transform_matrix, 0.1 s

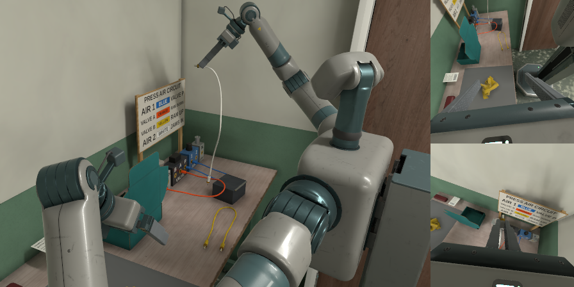R 696 -335 1400, 60 26 -76, 40 -92 0, 12. L 366 386 1186, 16 -62 -76, -97 -26 0, 128. Base. Camera -88 813 1649, 48 -78 -39, -84 -54 5
right matrix: 0.698 0.398 0.595 0.696 0.301 -0.918 0.260 -0.335 0.649 -0.002 -0.760 1.400; gripper: 0.012
left matrix: 0.197 -0.966 0.165 0.366 -0.739 -0.257 -0.623 0.386 0.644 0.001 -0.765 1.186; gripper: 0.128
base: 0.000 0.000 0.000

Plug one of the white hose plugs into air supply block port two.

right matrix: 0.716 0.341 0.609 0.715 0.258 -0.940 0.223 -0.401 0.649 -0.002 -0.761 1.399; gripper: 0.000
left matrix: 0.197 -0.966 0.165 0.367 -0.739 -0.257 -0.623 0.386 0.644 0.001 -0.765 1.186
